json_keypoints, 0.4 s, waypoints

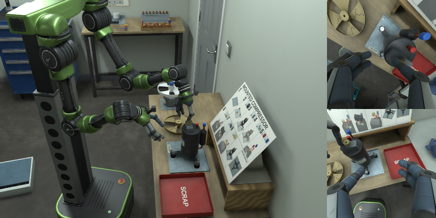R 518 -223 1101, 71 7 -71, 9 -100 0, 75, tips 0 -47 145, 12 46 147, -12 46 147. L 611 -38 1066, 0 0 -100, 71 -71 0, 45, tips 0 31 146, 12 -30 146, -12 -31 146. Base. Camera 726 -1292 2017, -14 80 -59, 98 18 1
{"right": {"points": [433.6, -230.5, 1185.5, 514.0, -175.1, 1101.0, 522.7, -270.0, 1100.7], "thumb": [0.0, -46.6, 145.3], "index": [11.5, 45.7, 146.7], "middle": [-11.5, 45.8, 146.5]}, "left": {"points": [610.3, -38.6, 1185.6, 633.7, -61.0, 1065.7, 587.9, -15.2, 1065.6], "thumb": [0.0, 31.3, 145.7], "index": [11.5, -30.5, 146.3], "middle": [-11.5, -30.7, 146.1]}, "base": [0.0, 0.0, 0.000]}

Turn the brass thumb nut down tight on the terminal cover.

{"right": {"points": [433.9, -230.6, 1185.4, 514.2, -174.8, 1100.9, 523.0, -270.4, 1100.6], "thumb": [0.0, -46.1, 145.3], "index": [11.5, 45.5, 146.6], "middle": [-11.5, 45.6, 146.5]}, "left": {"points": [633.0, -51.0, 1185.5, 656.9, -73.9, 1065.5, 610.2, -27.1, 1065.5], "thumb": [0.0, 32.3, 145.7], "index": [11.5, -30.1, 146.3], "middle": [-11.5, -30.8, 146.2]}, "base": [0.1, 0.1, 0.000]}
